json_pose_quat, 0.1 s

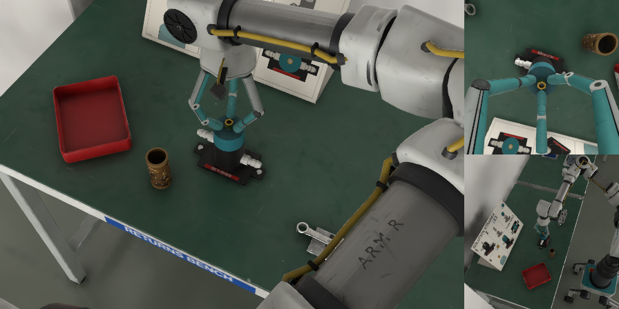R 531 5 127, 1 0 -100, 21 98 0, 21, tips 0 -17 200, 15 9 199, -14 8 200. Base. Camera 39 -253 845, 50 26 -83, 45 -89 0
{"arm": {"position": [0.531, 0.005, 0.127], "rotation": [0.003, 0.107, 0.994, 0.002], "gripper": 0.021, "thumb": [0.000, -0.017, 0.200], "index": [0.015, 0.009, 0.199], "middle": [-0.014, 0.008, 0.200]}, "base": [0.000, 0.000, 0.000]}

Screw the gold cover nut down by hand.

{"arm": {"rotation": [0.001, -0.215, 0.977, -0.001], "thumb": [0.000, -0.016, 0.200], "index": [0.014, 0.008, 0.199]}}
